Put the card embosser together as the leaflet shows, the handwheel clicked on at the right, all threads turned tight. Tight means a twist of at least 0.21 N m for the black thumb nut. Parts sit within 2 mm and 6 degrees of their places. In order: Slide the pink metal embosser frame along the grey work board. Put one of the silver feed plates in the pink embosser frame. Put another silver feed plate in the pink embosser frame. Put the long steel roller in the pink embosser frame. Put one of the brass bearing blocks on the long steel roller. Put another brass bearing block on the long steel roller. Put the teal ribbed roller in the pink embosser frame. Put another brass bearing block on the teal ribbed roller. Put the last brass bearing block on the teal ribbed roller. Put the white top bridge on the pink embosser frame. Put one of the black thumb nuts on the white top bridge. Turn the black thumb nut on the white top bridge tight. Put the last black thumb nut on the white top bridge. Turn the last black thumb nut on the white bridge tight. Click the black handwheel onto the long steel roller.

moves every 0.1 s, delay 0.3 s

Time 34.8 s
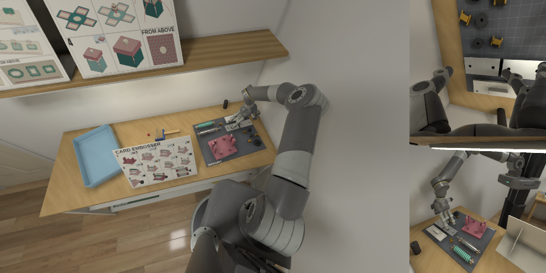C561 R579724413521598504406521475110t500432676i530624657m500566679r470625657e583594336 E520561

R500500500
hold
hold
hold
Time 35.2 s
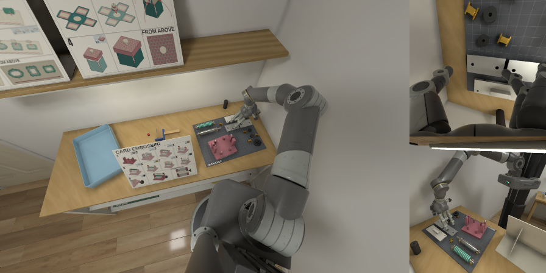C561 R580725415521597507407522471110t500432676i530624657m500566679r470625657e583595336 E520561

R500505501
R501510501
R501510501
R501507501
R502504500
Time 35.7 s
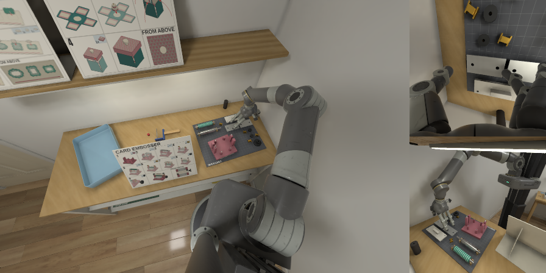C561 R580728415521598507407522471110t500432676i530624657m500566679r470625657e583597337 E520561

R503502500
R505500501
R507500502
R508500503
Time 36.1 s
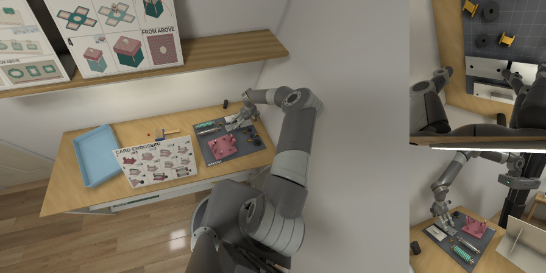C561 R581730416521597507407522471111t500432676i530624657m500566678r470625657e583599337 E520561

R508500502m500500499
R506500502
R504498501
R502495501
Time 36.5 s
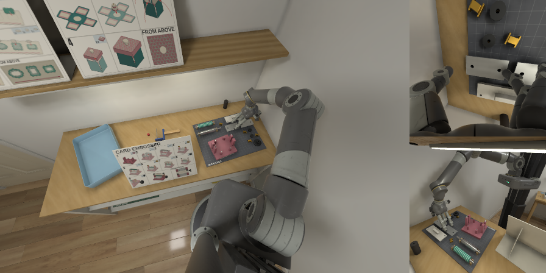C561 R584729417521598507407522471111t500432676i530624657m500567678r470625657e584600337 E520561

R501493501
R500495500m500500501
hold
hold
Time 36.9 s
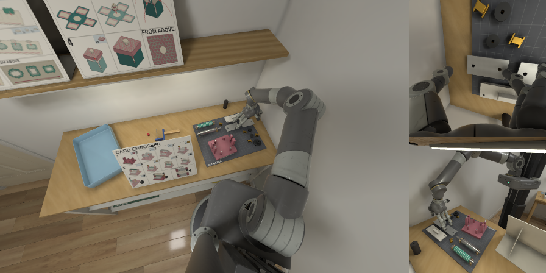C561 R585728417521597507407522471111t500432676i530624657m500567677r470625657e585599336 E520561

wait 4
R500501500
hold
hold
hold
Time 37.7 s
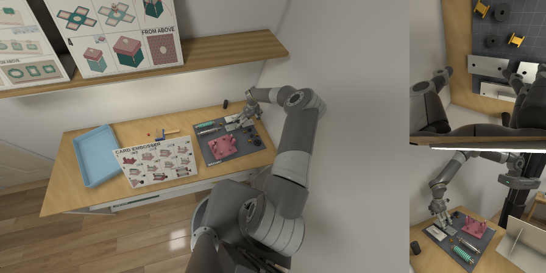C561 R585727417521597507407522471112t500432676i530624657m500567678r470625657e585598336 E520561

R500501498503498504500
R499502496506496510500
R500503495509495515500
R500505494511495518500e550507470
R499506495510495517500e548515469
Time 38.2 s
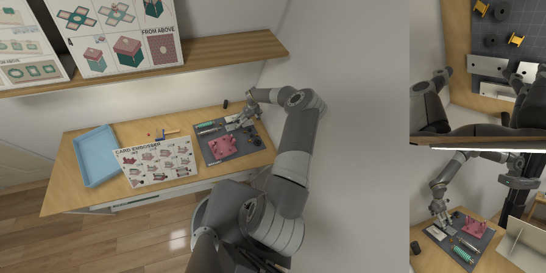C561 R585728417519598509407521470112t500432676i530624657m500567678r470625657e587598335 E520561

R499506496508495514500
R500505498506497509500
R500504499503499505500
hold
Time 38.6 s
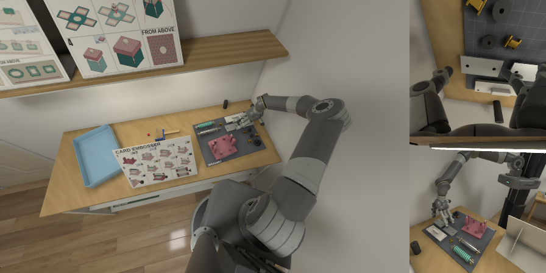C561 R584730415495597523406504465112t500432676i530624657m500567678r470625657e604601325 E520561

R500501500
R500501500
hold
hold
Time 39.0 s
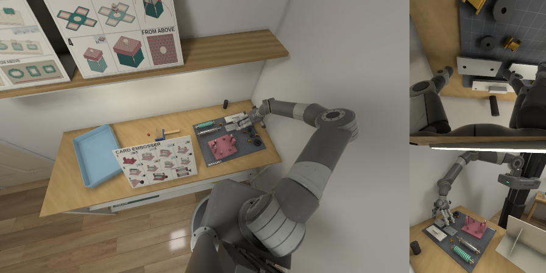C561 R584732414486595527407497462112t500432676i530624657m500567678r470625657e611605320 E520561

hold
R500504499
R499508499500501500500t500504500m500497500
R499510499m500490500
R500509499m500490500
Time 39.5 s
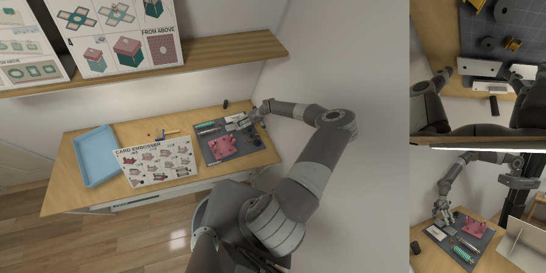C561 R584732414486595527407497462112t500432676i530624657m500567678r470625657e611606320 E520561

R500506498m500496500
R500503499t500498500
Rt500502500i500498502m500494500r500498502
Rt500507500i500493506m500488500r500493506
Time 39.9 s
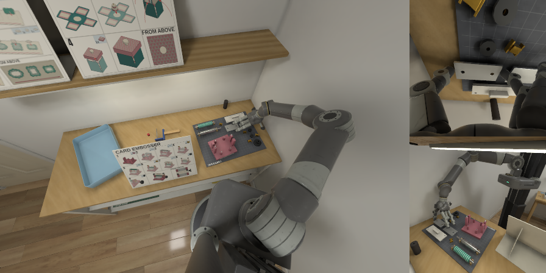C561 R584736414486595527407497463102t500435676i530624657m500560678r470625657e611608320 E520561

Rt500510500m500484500
Ri500492506r500492506
Rt500511500i500492506m500481499r500492506
Ri500492506r500492506
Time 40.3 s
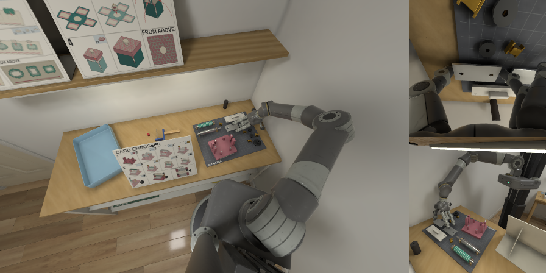C561 R583736414486595527407497463101t500435676i530622659m500559678r470623659e611608321 E520561

R502500500i500492505r500492505
R502497500i500492505r500492505
R501491500i500492505r500492505
R497480497i500492505r500492505
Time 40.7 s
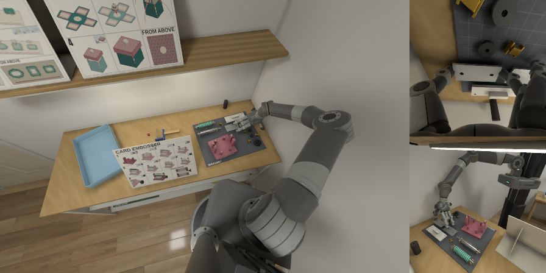C561 R583736414486595527407497463099t500436676i530611667m500559678r470612667e611608320 E520561

R495470494i500492504r500492505
R493461491
R491454488500499500500
R489451485500498501500i500497501r500499500e504462482
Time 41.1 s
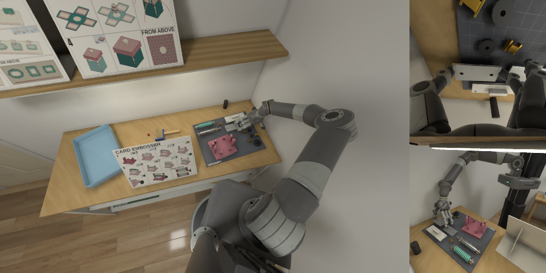C561 R583730413486595528407497463099t500436676i530602673m500558678r470602673e611600319 E520561

R486453483e504465480
R483461478
R478470472499498500500r500498500
R472482465
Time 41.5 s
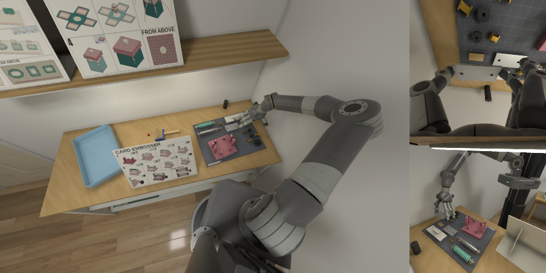C561 R579710407486595528408497462098t500436676i530596676m500558678r470598676e612583311 E520561

R468492460r500497501
R467498458500498501500
R466499457e483474494
R466500455e478474497
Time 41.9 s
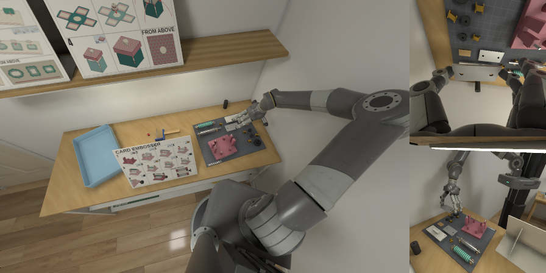C561 R570700396486595528408498461099t500436676i530595676m500558678r470596676e609571307 E520561

R467500456499499500500e471473500
R469500460499498500500
R472501464
R475503467e485491502
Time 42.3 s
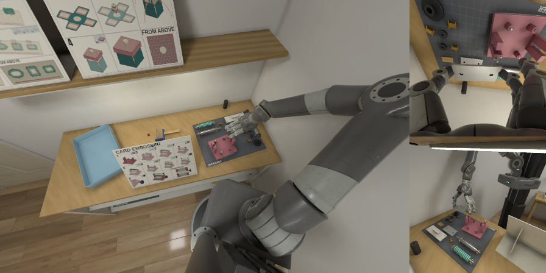C561 R555699377485595528409497459099t500436676i530595676m500558678r470594676e600558304 E520561

R478507470499499500500e509508502
R481512473e520519505
R485522479499499501500e523530512
R488532486e525542519
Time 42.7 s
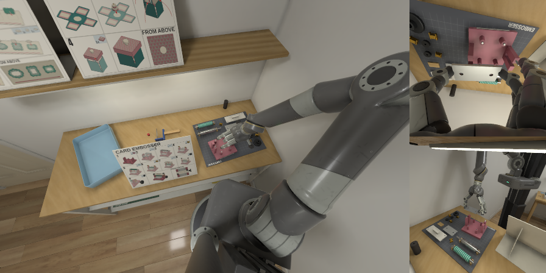C561 R542700359485595527410498457099t500436676i530595676m500558678r470594676e591551305 E520561

R493537493500499501500e526550520
R498536498e521547516
R500527499
R500517499
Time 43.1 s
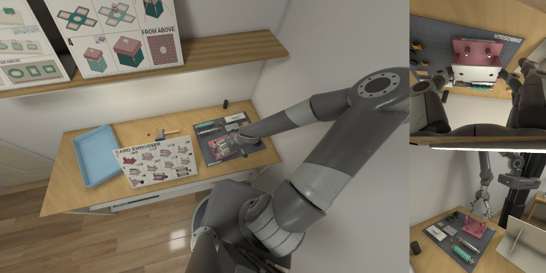C561 R535711351483595526410496456099t500436676i530595676m500558678r470594676e602568312 E520561

R501508500
R500503500
R500501500
hold
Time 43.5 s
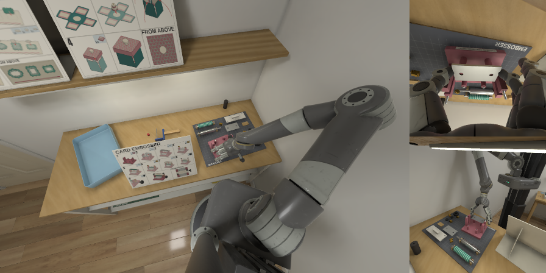C561 R535721351483595526411496455099t500436676i530595676m500558678r470594676e605578315 E520561

hold
hold
R501501500502500501500
R501503500503500501500
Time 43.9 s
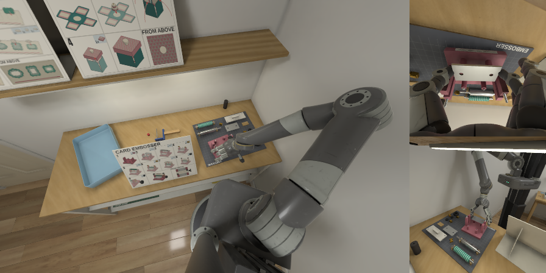C561 R535722351483595526411496455099t500436676i530595676m500558678r470594676e606579316 E520561

R501505499502500501500
R500505500501500501500
R500505500
R500504500
